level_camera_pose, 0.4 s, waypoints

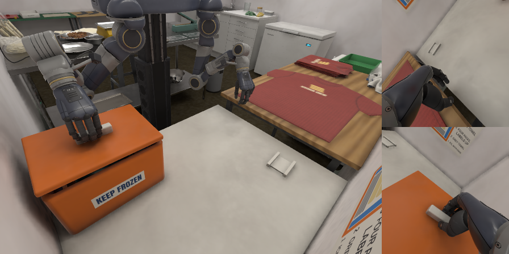R -257 359 411, 2 100 0, 69 -1 -73, 16, tips 15 28 124, 20 59 126, 4 59 126, -13 58 122, -28 58 109. L 269 485 853, -3 100 9, -31 -10 95, 35, tips 15 -21 125, 24 -72 125, 6 -72 125, -10 -41 66, -21 -39 59. Base. Camera 597, 3 62 78, 100 -5 0
R436590353502600500569499427016t500500500i500500500m500500500r500500500l500500500 L567621463497600509469490595035t500500500i500500500m500500500r500500500l500500500 B500500500

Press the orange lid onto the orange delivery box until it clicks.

R436593353504600500569497428001t499530488i500479491m501492497r500497499l501499500
